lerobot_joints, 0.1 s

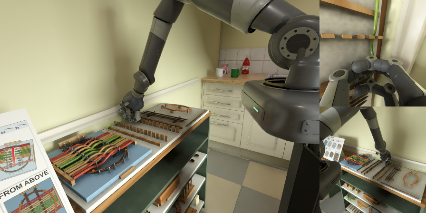R joints 27 53 0 99 1 -7 -3, 685 -328 41, 49 -26 -83, 77 -31 56, 1, tips 0 -10 158, 30 -26 122, 0 14 161, -30 -26 126. Torso joints 838. Base. Camera 309 518 390, 20 -93 -31, -98 -20 -4
{"j1.pos": 27.3, "j2.pos": 52.5, "j3.pos": -0.4, "j4.pos": 99.3, "j5.pos": 1.4, "j6.pos": -6.6, "j7.pos": -2.8, "grip.pos": 1, "thumb_x.pos": 0.0, "thumb_y.pos": -10.2, "thumb_z.pos": 157.9, "index_x.pos": 30.3, "index_y.pos": -26.0, "index_z.pos": 121.6, "middle_x.pos": 0.0, "middle_y.pos": 14.2, "middle_z.pos": 161.1, "ring_x.pos": -30.3, "ring_y.pos": -26.2, "ring_z.pos": 126.0, "t1.pos": 838.2, "forward.pos": 0.0, "left.pos": 0.0, "turn_left.pos": 0.0}

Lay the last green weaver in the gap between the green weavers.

{"j1.pos": 27.3, "j2.pos": 52.7, "j3.pos": -0.5, "j4.pos": 99.2, "j5.pos": 1.4, "j6.pos": -6.6, "j7.pos": -2.8, "grip.pos": 0, "thumb_x.pos": 0.0, "thumb_y.pos": -1.9, "thumb_z.pos": 153.8, "index_x.pos": 30.3, "index_y.pos": -25.0, "index_z.pos": 120.3, "middle_x.pos": 0.0, "middle_y.pos": 7.7, "middle_z.pos": 158.7, "ring_x.pos": -30.3, "ring_y.pos": -26.2, "ring_z.pos": 123.9, "t1.pos": 838.1, "forward.pos": 0.0, "left.pos": 0.0, "turn_left.pos": 0.0}
